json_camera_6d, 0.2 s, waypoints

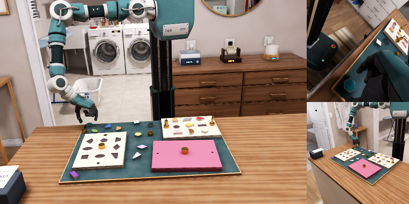R -308 82 1287, 5 92 39, 97 -14 22, 34, tips 15 13 124, 15 81 125, 6 44 74, -10 40 66, -21 39 60. Base. Camera 1495, -4 -92 -39
{"arm": {"position": [-0.308, 0.082, 1.287], "rotation": [-0.254, -0.366, 0.895, 0.966, -0.142, 0.216], "gripper": 0.034, "thumb": [0.015, 0.013, 0.124], "index": [0.015, 0.081, 0.125], "middle": [0.006, 0.044, 0.074], "ring": [-0.010, 0.040, 0.066], "little": [-0.021, 0.039, 0.060]}, "base": [0.000, 0.000, 0.000]}

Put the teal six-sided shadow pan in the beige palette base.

{"arm": {"position": [-0.307, 0.088, 1.290], "rotation": [-0.260, -0.362, 0.895, 0.964, -0.144, 0.221], "gripper": 0.027, "thumb": [0.015, 0.018, 0.124], "index": [0.015, 0.075, 0.125], "middle": [0.006, 0.044, 0.073], "ring": [-0.010, 0.040, 0.066], "little": [-0.021, 0.039, 0.060]}, "base": [0.000, 0.000, 0.000]}
